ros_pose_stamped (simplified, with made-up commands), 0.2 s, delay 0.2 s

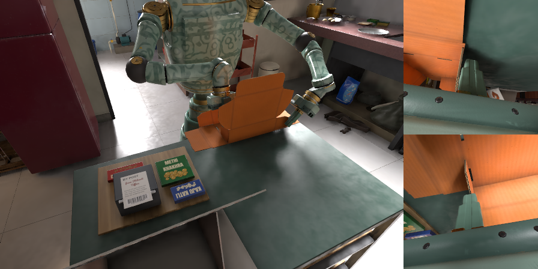R 475 -109 897, 31 -1 -95, 1 100 0, 0. L 532 173 853, 2 -67 -74, 100 -3 5, 0. Base. Camera 1114 -473 1412, -73 30 -61, 39 92 -2
right_pose: {position: {x: 0.4746, y: -0.1090, z: 0.8975}, orientation: {x: 0.005, y: 0.988, z: -0.002, w: 0.154}}
right_gripper: {position: 0.0000}
left_pose: {position: {x: 0.5317, y: 0.1732, z: 0.8533}, orientation: {x: 0.677, y: 0.643, z: -0.240, w: 0.266}}
left_gripper: {position: 0.0000}
base: {forward: 0.0000, left: 0.0000, turn_left: 0.000}

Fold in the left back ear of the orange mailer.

right_pose: {position: {x: 0.4761, y: -0.1091, z: 0.8911}, orientation: {x: 0.006, y: 0.988, z: -0.004, w: 0.156}}
right_gripper: {position: 0.0002}
left_pose: {position: {x: 0.4795, y: 0.1591, z: 0.8518}, orientation: {x: 0.716, y: 0.623, z: -0.049, w: 0.312}}
base: {forward: 0.0002, left: 0.0000, turn_left: 0.000}
